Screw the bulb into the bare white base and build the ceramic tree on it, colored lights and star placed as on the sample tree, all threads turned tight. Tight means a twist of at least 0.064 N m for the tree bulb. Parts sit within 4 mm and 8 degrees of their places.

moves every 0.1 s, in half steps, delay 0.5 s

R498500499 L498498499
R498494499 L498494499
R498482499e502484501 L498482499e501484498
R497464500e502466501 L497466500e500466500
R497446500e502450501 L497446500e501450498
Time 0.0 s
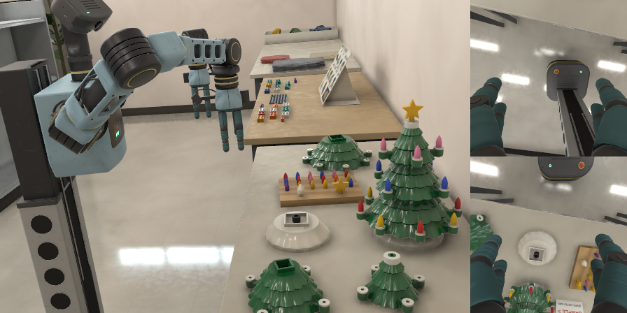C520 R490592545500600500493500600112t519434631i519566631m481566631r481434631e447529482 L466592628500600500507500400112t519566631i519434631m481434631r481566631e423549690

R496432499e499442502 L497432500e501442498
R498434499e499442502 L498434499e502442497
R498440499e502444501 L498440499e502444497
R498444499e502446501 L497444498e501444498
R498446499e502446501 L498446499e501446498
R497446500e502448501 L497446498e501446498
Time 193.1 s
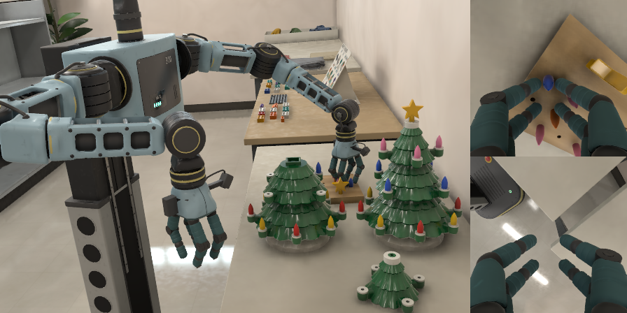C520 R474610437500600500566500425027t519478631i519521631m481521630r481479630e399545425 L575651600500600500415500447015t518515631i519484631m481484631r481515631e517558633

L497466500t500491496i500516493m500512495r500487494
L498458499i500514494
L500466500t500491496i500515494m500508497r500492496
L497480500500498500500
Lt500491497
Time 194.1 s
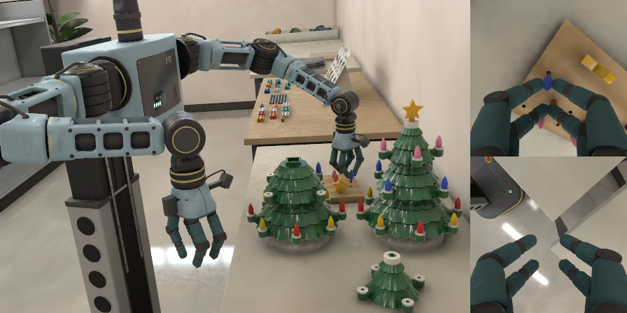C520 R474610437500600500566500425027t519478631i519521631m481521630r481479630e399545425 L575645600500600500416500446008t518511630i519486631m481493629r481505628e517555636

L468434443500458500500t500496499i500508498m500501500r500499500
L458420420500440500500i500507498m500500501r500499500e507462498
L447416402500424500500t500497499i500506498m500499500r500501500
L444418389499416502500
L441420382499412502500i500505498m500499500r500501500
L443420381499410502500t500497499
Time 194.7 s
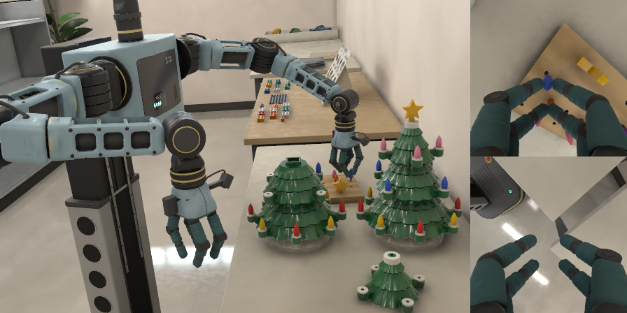C520 R474610437500600500566500425027t519478631i519521631m481521630r481479630e399545425 L574642598500600500418500442009t518511631i519486631m481493629r481505629e516553637

L444420379499410502500
L444420379499410502500
L445424377499410502500m500499500
L448426374499408502500t500498499
L449430373499406502500e526466404
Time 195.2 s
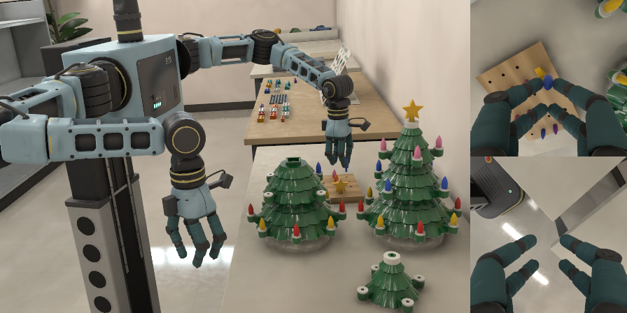C520 R474610437500600500566500425027t519478631i519521631m481521630r481479630e399545425 L565627580501600500455500411010t518512631i519486631m481491629r481507629e518547635

L450436371499404502500i500504498r500501500e522470396
L452448372500404500500e515472391
L452466372500404500500i500504499r500501501
L455502378500406500500
L457534384497410500500
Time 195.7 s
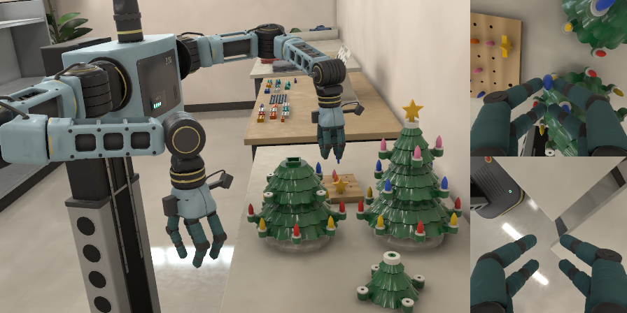C520 R474610437500600500566500425027t519478631i519521631m481521630r481479630e399545425 L555611555501600500515500401010t518512631i519486631m481490629r481507629e523542624

L465552400497420500500
L471554420498434499500
L481542445498454499500
L487528467497470498500
L494514485
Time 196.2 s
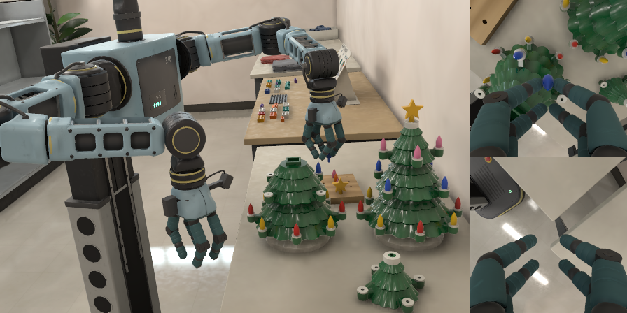C520 R474610437500600500566500425027t519478631i519521631m481521630r481479630e399545425 L546603529500600501572500431010t518512631i519486631m481490629r481508630e526537602

hold
hold
hold
hold
hold
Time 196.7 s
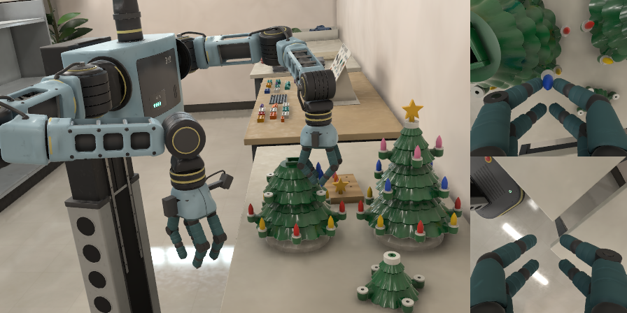C520 R474611437500600500566500425027t519478631i519521631m481521630r481479630e399545425 L541612513500600501594500466010t518512631i519486631m481490629r481508630e525542587

hold
L498498506
hold
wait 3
L499508502t500495499i500509497m500504499r500496498
L498516503t500491497i500514494m500509497r500491496
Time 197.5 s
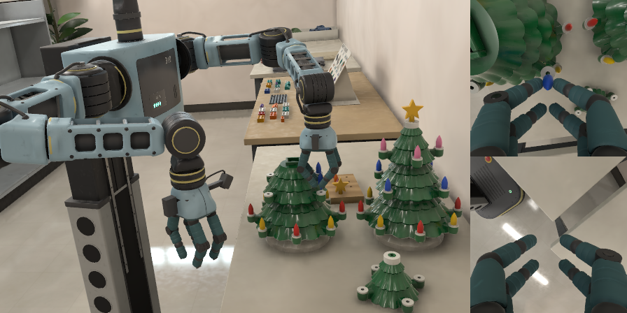C520 R474610437500600500566500425027t519478631i519521631m481521630r481479630e399545425 L541612512501600500595499469010t518512631i519486631m481490629r481508630e525542586

L498522503t500490496i500515493m500510496r500490495
L498524503t500490496i500516493m500509496r500491496
L499524502
L499520502
L500514503
hold
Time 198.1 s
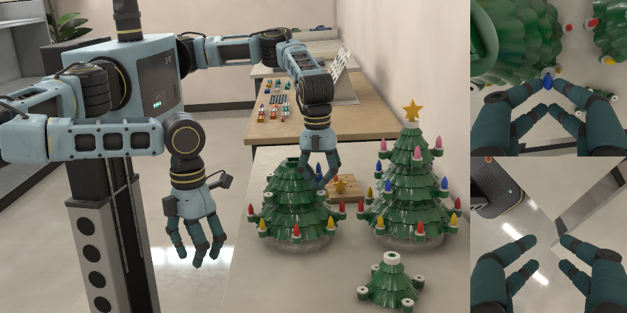C520 R474610437500600500566500425027t519478631i519521631m481521630r481479630e399545425 L541613513501600500595499469009t518512631i519487631m481492629r481506629e525542586

L498502503
hold
hold
Lt500495498i500508497m500504498r500496498
L498500503500502500500t500499500i500499500m500501500r500501500
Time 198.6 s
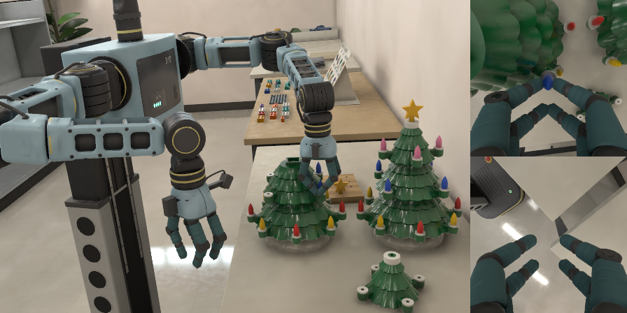C520 R474610437500600500566500425027t519478631i519521631m481521630r481479630e399545425 L541618512501600500595499469008t518511631i519487631m481493629r481505629e525545586

L498500503500500500500t500502500i500498500m500498500r500502500
L499498504t500504500i500496500m500496500r500504500
L499490504t500507500i500494500m500493501r500508501
L499478504i500494500m500492501r500509501
L497454510t500503500i500498500m500493502r500508502
L495430519500504500500m500495501r500506501
L492408544500510500500m500496501
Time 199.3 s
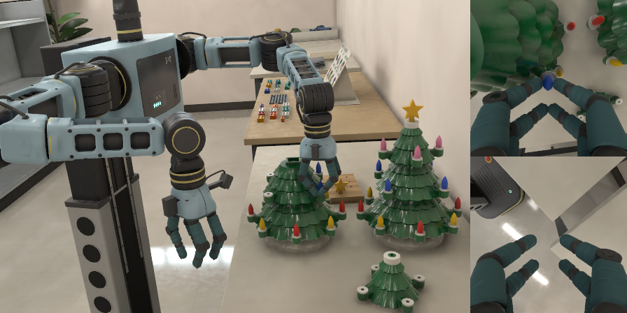C520 R474610437500600500566500425027t519478631i519521631m481521630r481479630e399545425 L541618513501600500595499469013t518514631i519485631m481491629r481507629e525545586

L486398567500516500500
L482416597502522501500
L479442617502526501500
L475472635502530501500
L473496643502532501500
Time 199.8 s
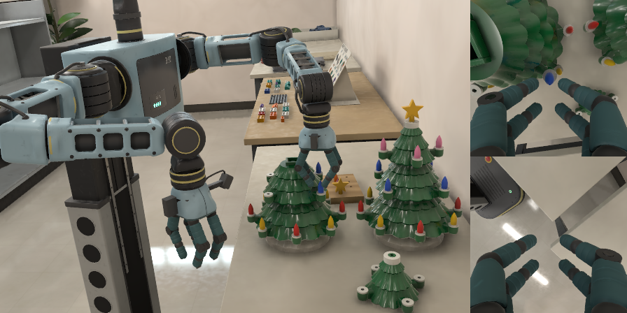C520 R474611437500600500566500425027t519478631i519521631m481521630r481479630e399545425 L540611514501600500595499468022t518519631i519481631m481483631r481517631e525542588

L472520645502532501500e474504633
L472542642503532502500
L474564633502530504500
L474580629502530504500
L477588626502528501500
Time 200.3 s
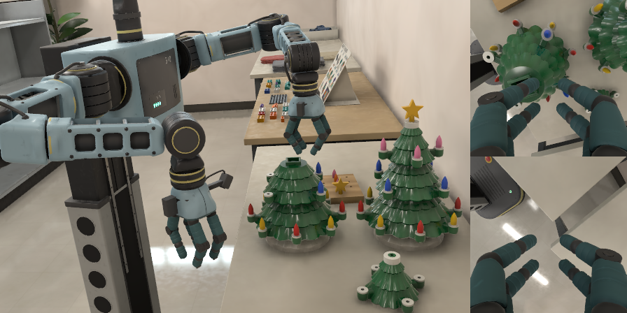C520 R474610437500600500566500425027t519478631i519521631m481521630r481479630e399545425 L537598534501600499589498454022t518519631i519481631m481481631r481519631e526534607

L476590623502528501500
L476590620502528501500
L476590620502528501500
L476590620501528498500
L478590621501526498500
